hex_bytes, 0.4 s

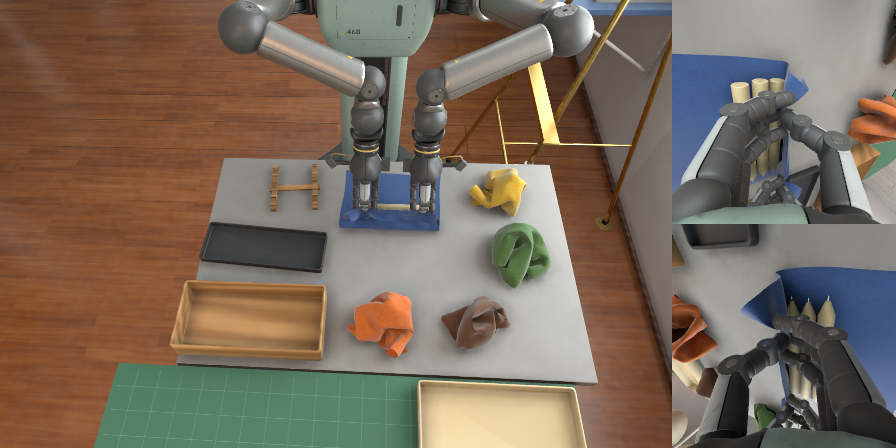R 36 1023 712, -2 91 -41, 6 41 91, 0, tips 0 -3 142, 23 -2 143, 0 12 148, -23 1 144. L 180 1025 703, 0 90 -43, -7 -43 -90, 0, tips 0 4 142, 23 2 142, 0 -11 147, -23 -2 144. Base. Camera 1870, -3 84 54, 100 4 0

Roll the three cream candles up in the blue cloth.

80990D84E9AB7F67F1FFF8008117F78007F07FD8008008008008008007F46EB84B64D80A807FFF8007EE8038008008008008137F9800817800800800800
